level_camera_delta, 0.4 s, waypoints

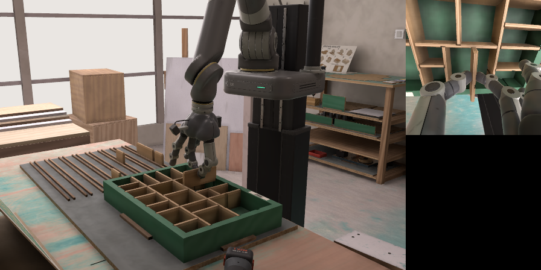R -11 395 1145, -5 99 9, -58 -10 81, 2, tips 0 -13 174, 30 95 176, 0 12 177, -30 108 170. Base. Camera 502, 0 25 97, 100 0 0

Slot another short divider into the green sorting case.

R500509500500500500498t500524487i500500500m500463478r500501500 B500500500
